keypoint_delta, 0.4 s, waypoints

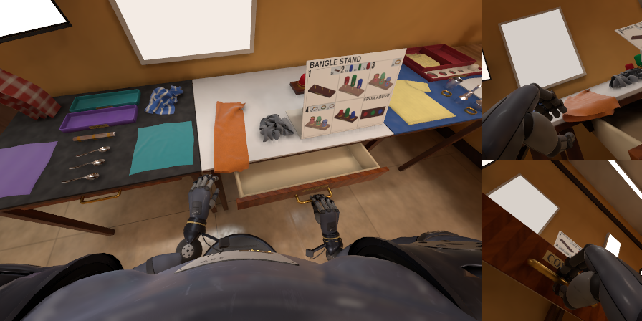R 305 662 223, -19 26 94, -6 -96 26, 0, tips 16 40 123, 21 52 124, 4 52 124, -13 55 121, -27 54 108. L -93 551 236, 27 58 77, 13 77 -63, 34, tips 15 -23 124, 21 -72 126, 4 -72 125, -12 -72 122, -28 -74 109. Base. Head -3 58. Camera 1344, 0 85 53, 100 0 0

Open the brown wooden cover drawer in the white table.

R501498487498500499498500499t506533482i498484492m500496498r501496498l503497499 L500500499500503498499496504t500501500m500500500l500500500 B500500500
